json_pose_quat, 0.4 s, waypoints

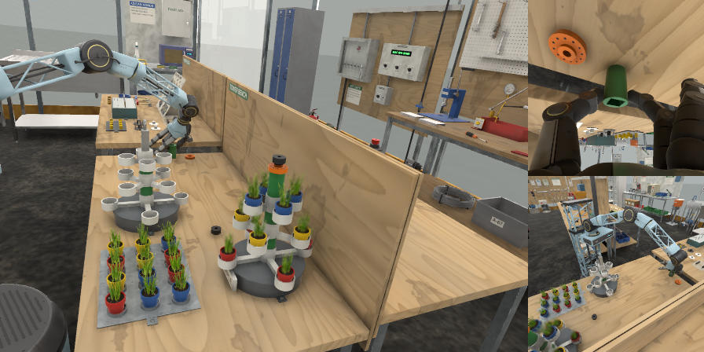R 950 148 824, 0 50 -86, -100 0 0, 37, tips 0 -32 175, 30 112 167, 0 28 178, -30 115 165. Camera -15 -1368 1408, 69 62 -37, 69 -72 10
{"arm": {"position": [0.950, 0.148, 0.824], "rotation": [0.184, -0.682, 0.683, 0.185], "gripper": 0.037, "thumb": [0.000, -0.032, 0.175], "index": [0.030, 0.112, 0.167], "middle": [0.000, 0.028, 0.178], "ring": [-0.030, 0.115, 0.165]}}

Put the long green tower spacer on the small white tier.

{"arm": {"position": [0.941, 0.139, 0.861], "gripper": 0.022, "thumb": [0.000, -0.023, 0.173], "index": [0.030, 0.104, 0.172], "middle": [0.000, 0.014, 0.173], "ring": [-0.030, 0.102, 0.173]}}
